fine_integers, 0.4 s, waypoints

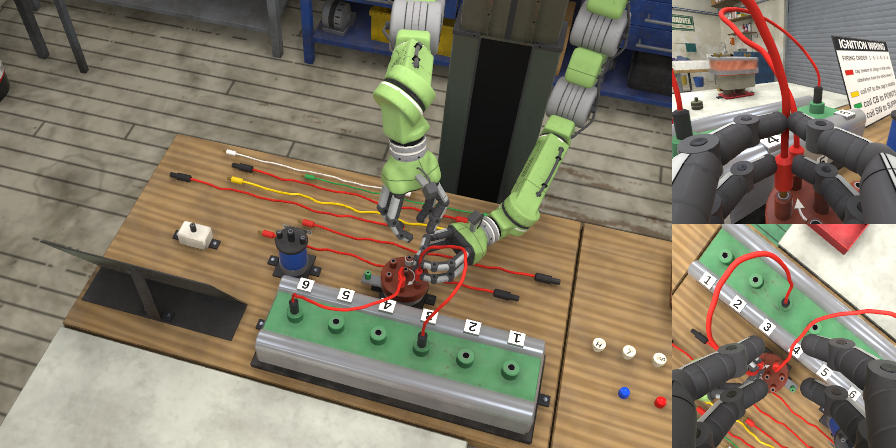R 735 -60 1207, 21 17 -96, 64 -77 0, 25, tips 18 -21 147, 18 20 147, -18 20 147, -18 -21 147. L 645 -50 961, 76 -65 2, -65 -76 0, 0, tips 19 9 145, 18 -6 144, -18 -12 146, -18 13 146. Base. Camera 1533 69 2252, -58 -20 -79, -29 96 -2
73515,-6044,120746,-28454,-10216,-3934,2538,1836,-2097,14660,1842,2042,14674,-1842,2002,14661,-1842,-2065,14664,64489,-4993,96088,17947,-6660,18258,0,1865,939,14515,1842,-563,14404,-1842,-1165,14606,-1842,1260,14591,0,0,0

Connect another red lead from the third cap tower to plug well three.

73503,-6052,120753,-28453,-10214,-3930,2576,1836,-2101,14718,1842,2032,14679,-1842,2070,14672,-1842,-2074,14659,64489,-4964,95649,17961,-6663,18245,0,1866,-1371,13116,1842,2489,12355,-1842,2586,12250,-1842,-2448,12286,3,2,-2
